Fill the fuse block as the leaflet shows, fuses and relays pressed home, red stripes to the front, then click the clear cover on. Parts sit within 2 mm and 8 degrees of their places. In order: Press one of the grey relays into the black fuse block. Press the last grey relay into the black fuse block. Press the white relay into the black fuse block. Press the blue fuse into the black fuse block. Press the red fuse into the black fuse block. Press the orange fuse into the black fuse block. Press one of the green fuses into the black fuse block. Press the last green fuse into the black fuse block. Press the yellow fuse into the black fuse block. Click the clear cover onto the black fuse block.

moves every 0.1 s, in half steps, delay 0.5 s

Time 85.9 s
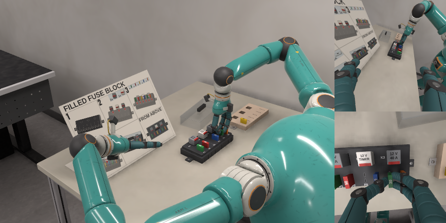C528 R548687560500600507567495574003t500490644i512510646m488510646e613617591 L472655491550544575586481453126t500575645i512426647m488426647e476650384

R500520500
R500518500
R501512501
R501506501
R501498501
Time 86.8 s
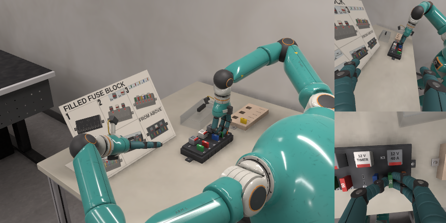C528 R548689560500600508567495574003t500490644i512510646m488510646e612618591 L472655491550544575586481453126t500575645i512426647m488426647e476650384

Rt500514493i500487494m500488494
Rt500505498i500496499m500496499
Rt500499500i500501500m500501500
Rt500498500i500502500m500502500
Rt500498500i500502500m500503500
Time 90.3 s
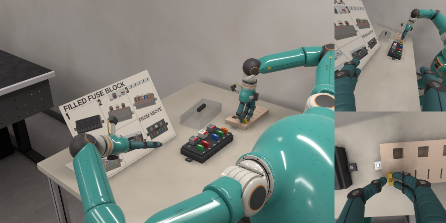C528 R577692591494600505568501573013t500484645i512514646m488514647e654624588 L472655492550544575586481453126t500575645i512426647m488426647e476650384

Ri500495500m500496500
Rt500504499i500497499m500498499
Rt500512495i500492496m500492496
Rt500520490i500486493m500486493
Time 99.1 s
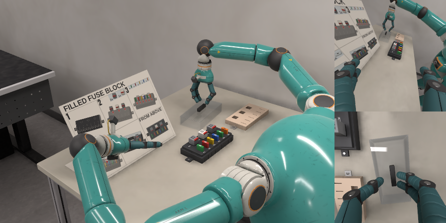C528 R535681615496600495419500558027t500477645i512522646m488522646e608629594 L472655492550544575586481453126t500575645i512426647m488426647e476650384

R493504502499500499500
R494510500
R497514500
R500518500
R500518500
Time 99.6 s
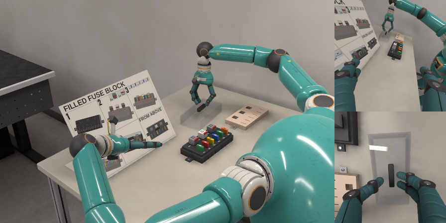C528 R534683615496600494417500556027t500477645i512522646m488522646e607630594 L472655491550544575586481453126t500575645i512426647m488426647e476650384

R500514500
R500508500
R500504500
hold
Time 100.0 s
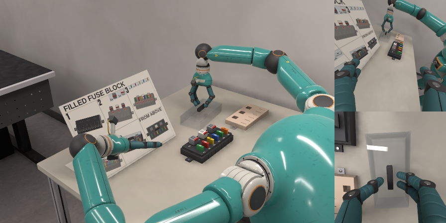C528 R534686615497600494417501556027t500477645i512522646m488522646e606631594 L472655492550544575586481453126t500575645i512426647m488426647e476650384

Rt500503500i500497500m500496500
Rt500504500i500496500
Ri500496500m500496500
Rt500504500i500496500m500496500
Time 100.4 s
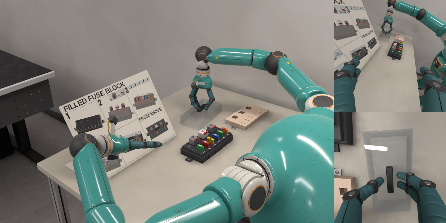C528 R534688615496600494417501556027t500477645i512522646m488522646e606632594 L472655492550544575586481453126t500575645i512426647m488426647e476650384

Rt500504500i500496500m500496500
Rt500504500i500496500m500496500
Rt500504500i500496500m500496500
Rt500504500i500496500m500496500
Rt500499500i500496500m500498500
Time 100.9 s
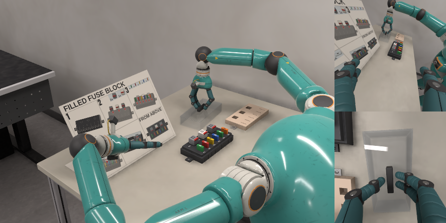C528 R534688615496600494417501556020t500481645i512518646m488518646e606632594 L472655492550544575586481453126t500575645i512426647m488426647e476650384

Rt500504499i500497499m500497499
Rt500513494i500491496m500491496
Rt500521490i500486493m500485493
R500498500t500521489i500485493m500484493
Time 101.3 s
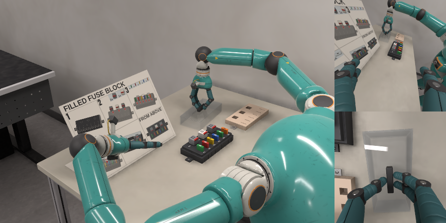C528 R534688615496600494417501556012t500484646i512513647m488513647e606632594 L472655491550544575586481453126t500575645i512426647m488426647e476650384

R500482500t500521490i500484493m500484493
R500464497
R500444486501504501500
R502428472500506503500t500520490
R501428449500506503500e515458492
R504442429
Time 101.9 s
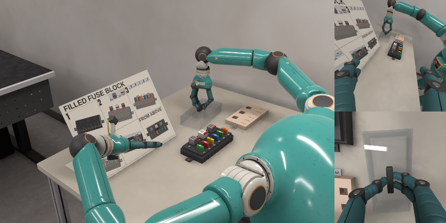C528 R534687615497600494417501556008t500487645i512512646m488512646e606632594 L472655492550544575586481453126t500575645i512426647m488426647e476651384

R503462415500504500500
R503476407500506500500
R503488404499506501500
R504496402499506501500
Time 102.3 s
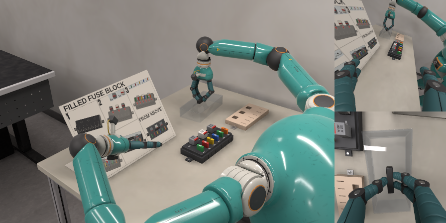C528 R534673609495600494419499559008t500487645i512512646m488512646e608625593 L472655492550544575586481453126t500575645i512426647m488426647e476650384

R504500402499506501500
R503502401499506501500e496484493
R503504404499504501500
R503508407500504500500
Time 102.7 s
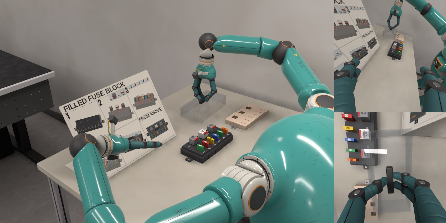C528 R534667589494600495421498561008t500487645i512512646m488512646e612620592 L472655492550544575586481453126t500575645i512426647m488426647e476650384

R502522428500504500500
R501534452499504501500
R501536479
R501528493
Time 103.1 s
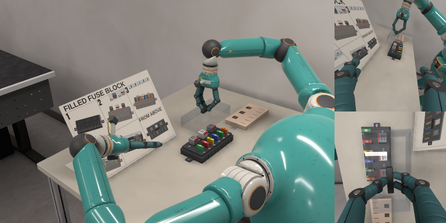C528 R535668567493600496424498565008t500487645i512512646m488512646e611617591 L472655492550544575586481453126t500575645i512426647m488426647e476651384

R500516500
hold
hold
hold
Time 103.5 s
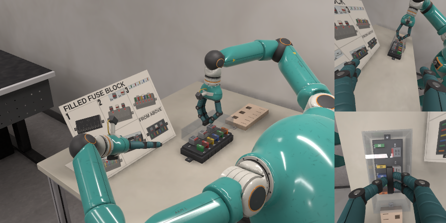C528 R536675555493600496426497567008t500487645i512512646m488512646e607618590 L472655492550544575586481453126t500575645i512426647m488426647e476651384

R497504500503500497500
R496510499504502496500
R497512500
R499510501
R500512500e499498499
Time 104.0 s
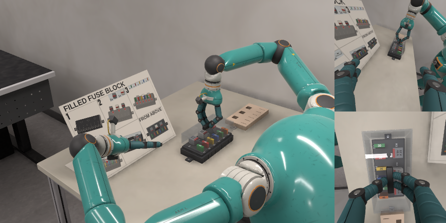C528 R536676555493600496426497567008t500487645i512512646m488512646e607619591 L472655492550544575586481453126t500575645i512426647m488426647e476651384

R500514500
R500512500
R500510500
hold
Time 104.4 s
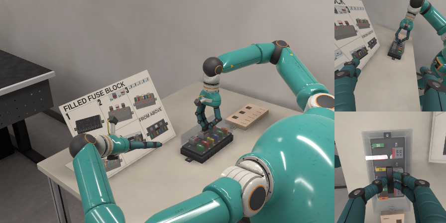C528 R535679555495600497426498567008t500487645i512512646m488512646e605620591 L472655491550544575586481453126t500575645i512426647m488426647e476651384

hold
R500508500
R500516500
R500520500
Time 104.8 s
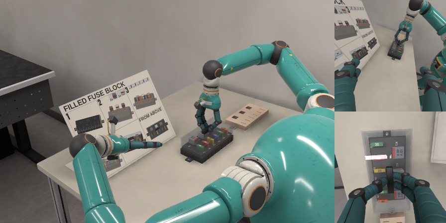C528 R535681555495600497426498567008t500487645i512512646m488512646e605620591 L472655491550544575586481453126t500575645i512426647m488426647e476651384

R500524500500500497500
hold
hold
R500514500
R500504500
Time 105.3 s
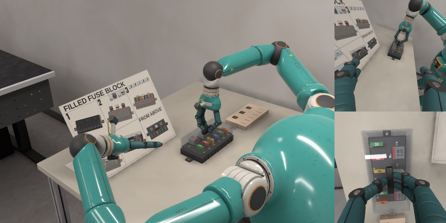C528 R535682555494600498426497567008t500487644i512512646m488512646e605621591 L473655491550544575586481453126t500575645i512426647m488426647e476651384

R500498500
R500496500
hold
hold
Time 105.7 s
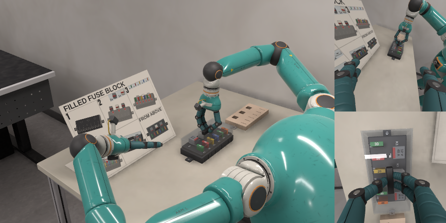C528 R535682555495600498426498567008t500487644i512512646m488512646e605621591 L473655491550544575586481453126t500575645i512426647m488426647e476651384

hold
R500500500t500515493i500488495m500488495
Rt500505498i500496499m500496499
Rt500499500i500501500m500501500
Rt500498500i500502500m500502500
R500502500t500497500i500503500m500503500
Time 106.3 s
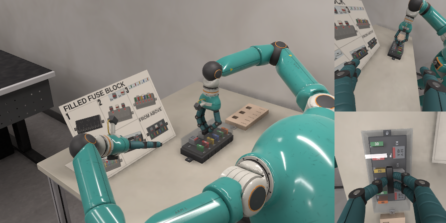C528 R535682555495600497426498567009t500486645i512513646m488513646e605621591 L472655492550544575586481453126t500575645i512426647m488426647e476651384

Rt500496500i500504500m500504500
hold
Ri500503500m500503500
Ri500502500m500502500
Rt500499500
R500498500t500495500i500504500m500504500
R500482500t500488501i500509500m500509500
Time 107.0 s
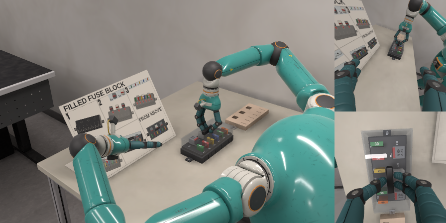C528 R535682555495600497426498567018t500482645i512517646m488517646e605621591 L472655492550544575586481453126t500575645i512426647m488426647e476651384

R500464500499500501500t500491501
R500452500493500507500
R503442500486500512500e534484502
R506428500479498519500e553486506
R510422498477498522500e560492507
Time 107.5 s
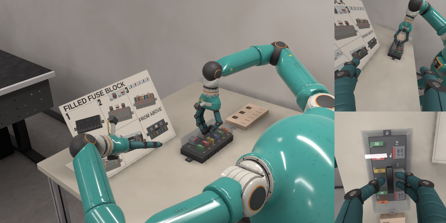C528 R535680555495600497426498567028t500476645i512522646m488522647e605620591 L472655492550544575586481453126t500575645i512426647m488426647e476651384

R518428495475500521500e562498507
R527442492476500519500
R528468491483498515500
R527492489489498509500
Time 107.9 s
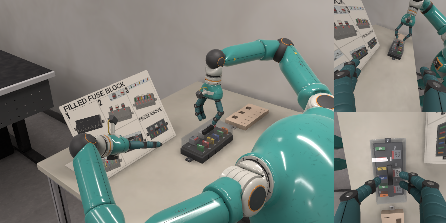C528 R535667555486598488426498567039t500471646i512527646m488528647e612617591 L472655491550544575586481453126t500575645i512426647m488426647e476650384

R515500492493500504500
hold
hold
hold
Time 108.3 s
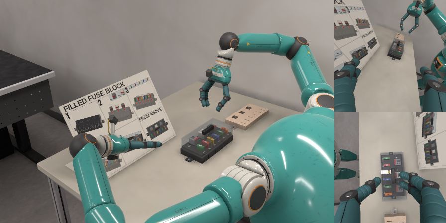C528 R540655553472592473426498567039t500471646i512528646m488528647e625617592 L472655492550544575586481453126t500575645i512426647m488426647e476650384

hold
hold
hold
hold
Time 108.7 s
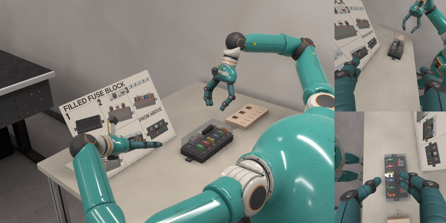C528 R542654552470591470426498567039t500471646i512528646m488528647e629618592 L472655491550544575586481453126t500575645i512426647m488426647e476650384

hold
hold
hold
hold
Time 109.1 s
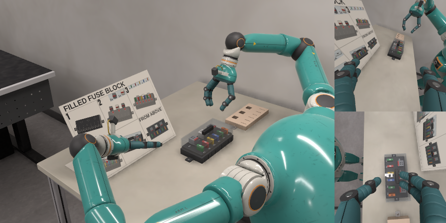C528 R542654552470591470426498567039t500471646i512528646m488528647e629618592 L472655492550544575586481453126t500575645i512426647m488426647e476650384

hold
hold
hold
hold
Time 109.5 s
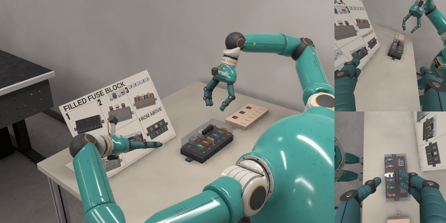C528 R542654552470591470426498567039t500471646i512528646m488528647e629618592 L472655492550544575586481453126t500575645i512426647m488426647e476650384

done
